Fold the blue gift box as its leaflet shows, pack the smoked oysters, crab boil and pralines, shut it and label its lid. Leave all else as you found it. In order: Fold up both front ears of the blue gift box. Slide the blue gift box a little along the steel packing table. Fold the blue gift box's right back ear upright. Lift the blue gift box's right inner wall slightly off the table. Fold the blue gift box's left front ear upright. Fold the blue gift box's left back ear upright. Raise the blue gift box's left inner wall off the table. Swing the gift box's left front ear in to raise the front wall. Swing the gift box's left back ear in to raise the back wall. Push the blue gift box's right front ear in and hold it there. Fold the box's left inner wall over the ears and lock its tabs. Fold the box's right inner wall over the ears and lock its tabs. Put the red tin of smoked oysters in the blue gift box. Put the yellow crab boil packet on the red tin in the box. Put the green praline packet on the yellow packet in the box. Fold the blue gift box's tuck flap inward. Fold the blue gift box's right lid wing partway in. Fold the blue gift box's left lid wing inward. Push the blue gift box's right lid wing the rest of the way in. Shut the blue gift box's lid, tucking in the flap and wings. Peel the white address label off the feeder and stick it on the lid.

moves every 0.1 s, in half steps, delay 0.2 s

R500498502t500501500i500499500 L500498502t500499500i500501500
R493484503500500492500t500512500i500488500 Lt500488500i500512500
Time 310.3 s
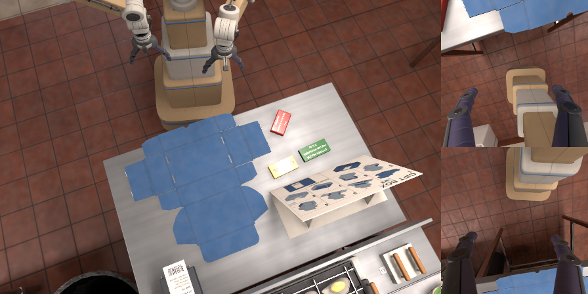C572 R436781437500600500599500510126t500426646i500574647e394678433 L508779425500600500401500490126t500575646i500426647e528739488

R482460500503500480500 L501496502t500488500i500512500
R471444499502500472500t500510499i500490499 Lt500490500i500511500
R467440499503500470500t500507499i500490499 Lt500493500i500511500
R469442499503500470500t500506500i500489500 Lt500494500i500511500
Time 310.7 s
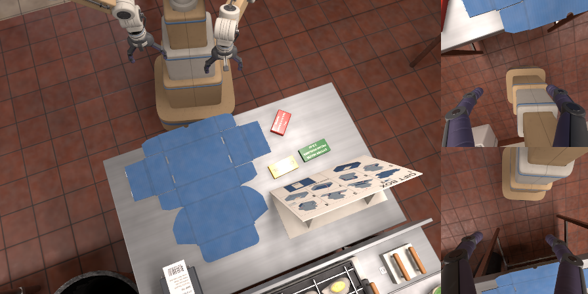C572 R433774436511599501599488510107t500438646i500561647e380674434 L508779425500600500401500490107t500562646i500438647e528739488

R472440498503500470500t500505500i500488500 Lt500495500i500511500
R472440498503500470500t500506500i500488500 Lt500494500i500511500
R473442500503500470500t500507500i500488500 Lt500493500i500511500
R479456501503500476500t500508500i500488500 Lt500492500i500511500
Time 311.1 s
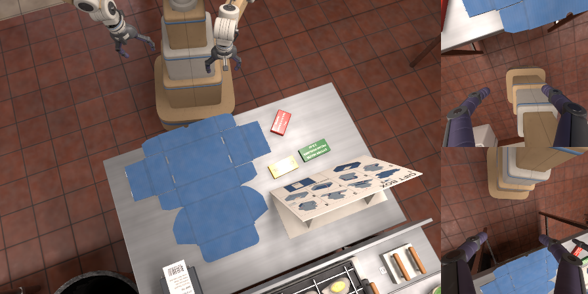C572 R427762435532595503594467510085t500445646i500548647e358670444 L508779425500600500401500490086t500555647i500452647e528739488

Rt500508500i500488500 Lt500492500i500512500
R502494500t500508500i500488500 Lt500492500i500512500
Rt500508500i500488500 Lt500492500i500512500
Rt500509500i500490500 Lt500493500i500512500
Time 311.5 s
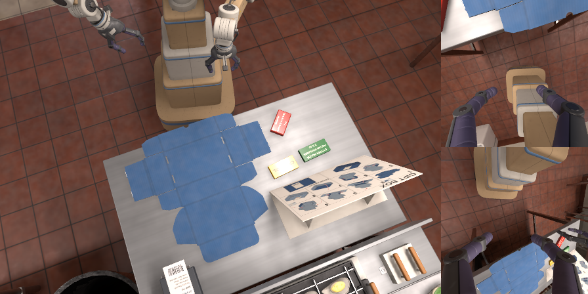C572 R425757435542591504590457509058t500457646i500532647e349670450 L508779425500600500401500490059t500543647i500467647e528739488

Rt500512500i500495500 Lt500489500i500506500
R499496504t500512500i500496500 L499496504t500488500i500505500
R501496506t500512500 L501494506t500487500
Rt500506499i500488497 Lt500494498i500512497
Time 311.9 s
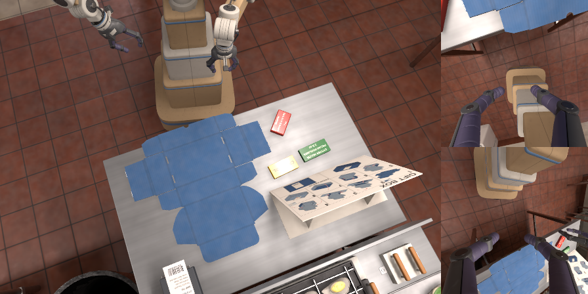C572 R424757435542591504590458509039t500469646i500525647e349670450 L508779425500600500401500490040t500532647i500475647e528739488

Rt500503500i500499500 Lt500496500i500501500
Rt500502500 Lt500498500i500498500
R501496502i500505501
Rt500501500
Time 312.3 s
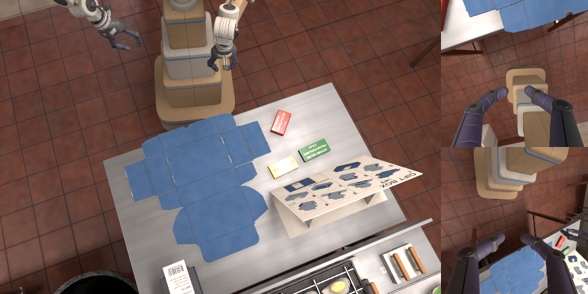C572 R425757436542591504590458509028t500476646i500520646e349670450 L508778426500600500401500490028t500525646i500480646e528739488

L503494495496504499500
L509488478487512493500
L518476451475524484500
L524462423461538474500
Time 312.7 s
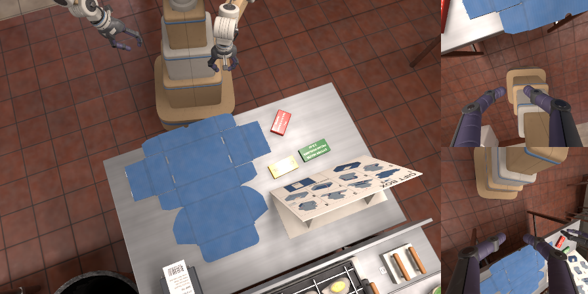C572 R424757436542591504590458509030t500477646i500523646e349669450 L509777422504600494400503495030t500524646i500477647e529739487

L523446401452552466500
L519430385444568458500
L509420383442582450500
L496422394444594442500
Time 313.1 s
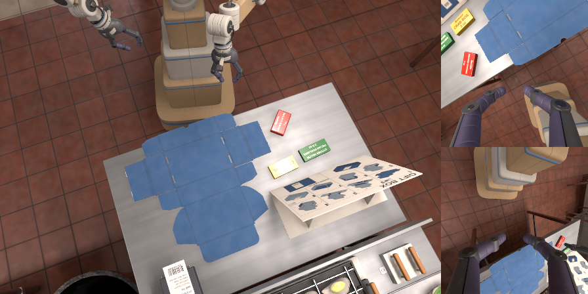C572 R424757435542591504590458509030t500477646i500523646e349669450 L513765399519588456410533529030t500524646i500477647e539735479

L488438417453602436500
L493462443465610428500e604424460
L489480475476616427500e606412467
Re505494497 L467478511485620439500e596404475
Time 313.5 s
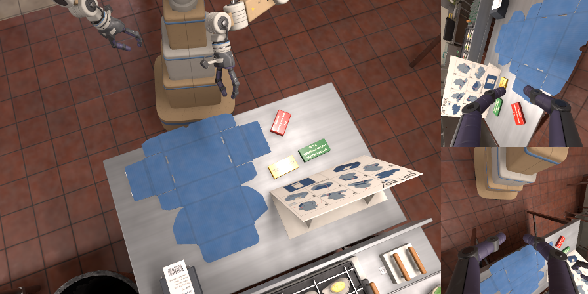C572 R424757436542591504590458509030t500477646i500523646e349669450 L511754383511564424462574556030t500524646i500477647e558722470

L447474549493624449500e584400485
L454484592505622454500e576394491
L483506625516610457500e569400502
L517520646526598461500e561406512
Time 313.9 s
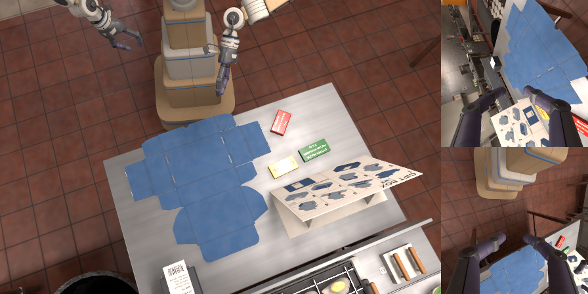C572 R425757436542591504590458509030t500477646i500523646e349669450 L501751394467564431549575545030t500524646i500477647e576702466

L542522654532586466500e555416521
L557520651537570472500e546426523
L562512640536556478500e534438522
L559506625533546483500e528450523
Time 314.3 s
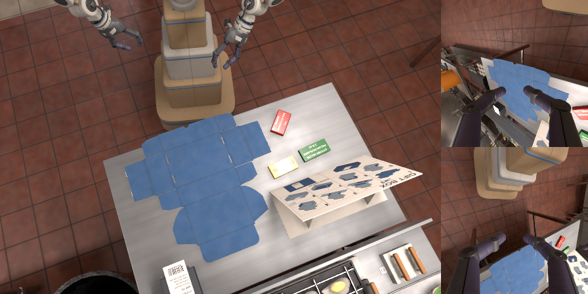C572 R425757436542591504590458509030t500477646i500523646e349669450 L508756422455582465581555523030t500524646i500477647e588685471

L548500602529534488500e517464516
L534496574522522493500e510472509
L519496541514512495500e502486500
hold
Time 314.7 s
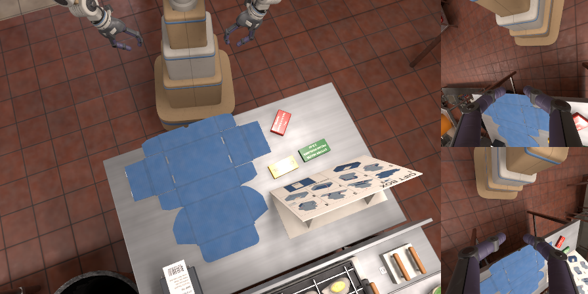C572 R425757436542591504590458509030t500477646i500523646e349668450 L519757444457590494590543510030t500524646i500477647e593677476

hold
hold
L499496504
hold
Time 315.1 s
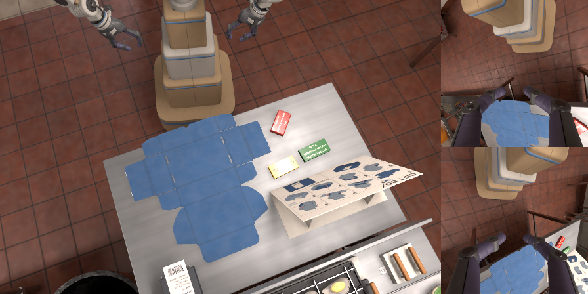C572 R425757436542591504590458509030t500477646i500523646e349668450 L520757445458591496590542510030t500524646i500477647e593676476

B503498502
L500498502 B509496504
B516493507
B521490510
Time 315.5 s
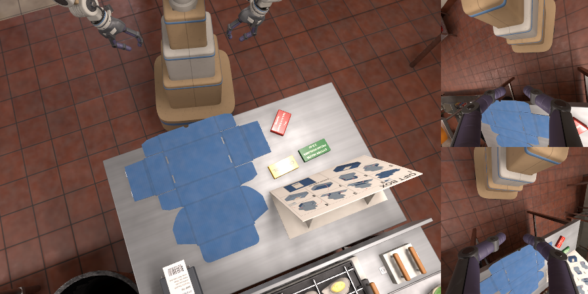C572 R425756434542591504590458510030t500477646i500523646e349668448 L520757445458591495590542510030t500524646i500477647e593676475

B527487514
B531485516
B537482518
B540481519
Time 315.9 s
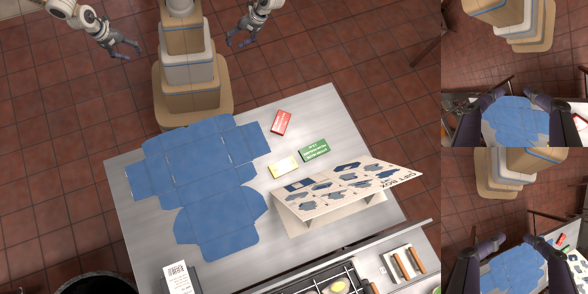C572 R424757421542591506590458513030t500477646i500523646e348669433 L518757435458591494590542514030t500524646i500477647e590676468

B542480521
B546479523
B547478523
B548478523
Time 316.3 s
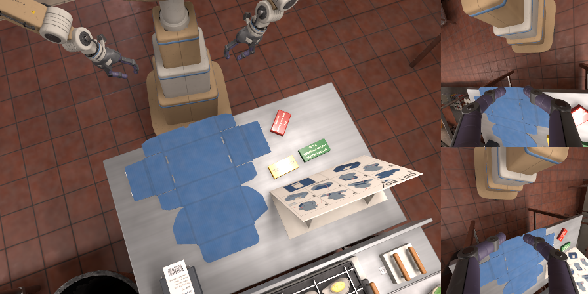C572 R424756401541591508589458518030t500477646i500523646e347668408 L517757421459591491589542519030t500524646i500477647e587676458

B547478523
B545479522
B542480521
B539482520
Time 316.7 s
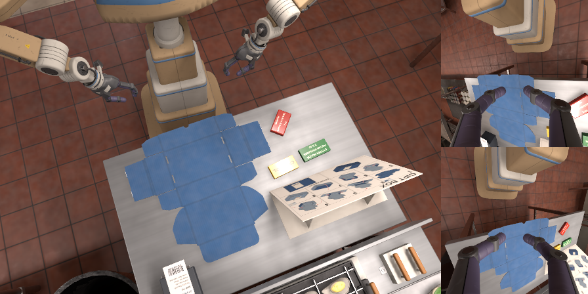C572 R425757378541591511587458524030t500477646i500523646e347668380 L517757403459591489587542525030t500524646i500477647e584676446

B536483518
B532485515
B526487513
B521490511
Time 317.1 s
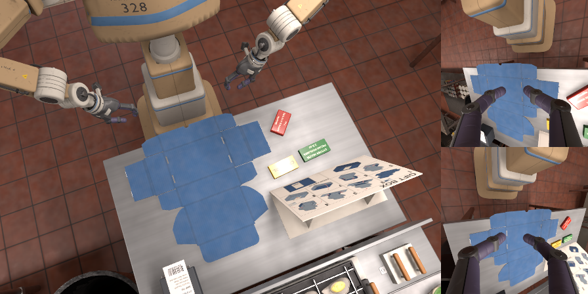C572 R427757360540591513586458528030t500477646i500523646e349668359 L517757391460591487586542529030t500524646i500477647e582676436

B515493508
B509496504
hold
hold
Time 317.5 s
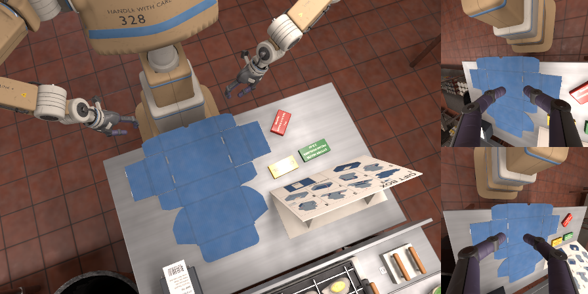C572 R428757353540591514585458530030t500477646i500523646e351668349 L518757385460591486585542531030t500524646i500477647e582676432

hold
hold
hold
hold
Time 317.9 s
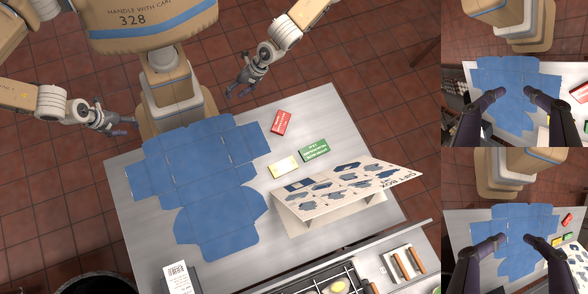C572 R428756353540591514585458531030t500477646i500523646e351668349 L518757385460591486585542531030t500524646i500477647e582676432

R500502502e500514500 L500502502e500514502
R499512504e496538501 L499512504e500534502
R499526504e493558503 L499526504e500552502
R498540501e493570503 L500540502e500564502
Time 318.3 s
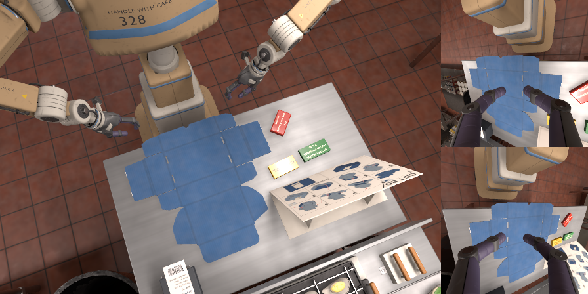C572 R428758353540591514585458531030t500477646i500523646e350672349 L518758385460591486585542531030t500524646i500477647e582679432

R498550501e496578501 L500550502e498572501
R500550502e498574501 L498550501e498570501
R500546502e500566502 L498544501e498562500
R500542502e500562500 L499542504e498558500
